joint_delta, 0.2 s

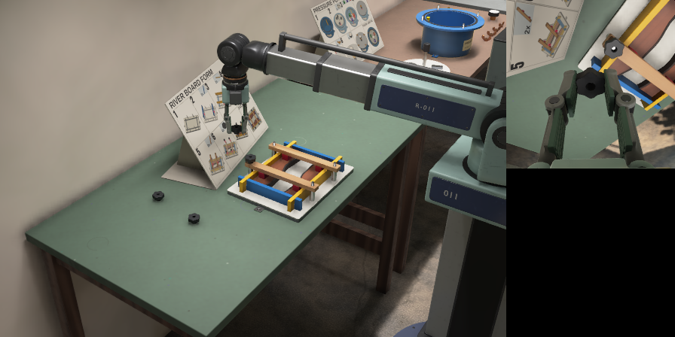R joints 78 95 115 115 0 -95 -117, 192 -672 180, 0 0 -100, -63 78 0, 28. Torso joints 655. Base. Camera 1364 266 994, -67 -51 -54, -59 80 -1

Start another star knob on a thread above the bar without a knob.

R549503488488496498328472 B500500500
